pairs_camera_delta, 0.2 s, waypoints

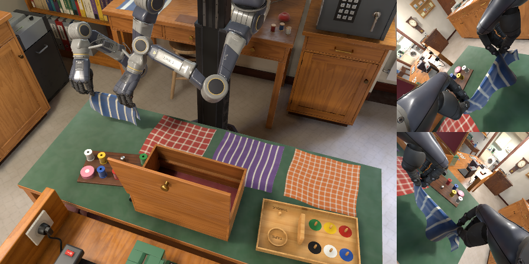R -436 -162 1334, 2 67 74, -4 75 -67, 0, tips 19 45 121, 26 55 126, 4 41 122, -13 47 122, -28 49 109. L -280 -116 1291, 3 67 74, 66 -57 49, 0, tips 16 -33 123, 20 -45 124, 6 -44 124, -13 -47 122, -28 -49 109. Base. Camera 1040, -2 -67 -75

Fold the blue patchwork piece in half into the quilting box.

R: position x=+0 y=+0 z=+0 rotation rx=+0.1 ry=-0.1 rz=+0.1 thumb thumb_x=+1 thumb_y=+21 thumb_z=-12 index index_x=-6 index_y=-20 index_z=-9 middle middle_x=+1 middle_y=-2 middle_z=-2 ring ring_x=+0 ring_y=+1 ring_z=+0 little little_x=+0 little_y=+1 little_z=+0 | L: position x=+1 y=+0 z=+0 rotation rx=+0.1 ry=+0.0 rz=+0.1 thumb thumb_x=+3 thumb_y=-29 thumb_z=-12 index index_x=-1 index_y=+16 index_z=-8 middle middle_x=-1 middle_y=+6 middle_z=-4 ring ring_x=+0 ring_y=+0 ring_z=+0 little little_x=+0 little_y=+0 little_z=+0 | base forward=+0 left=+25 turn_left=+0.0
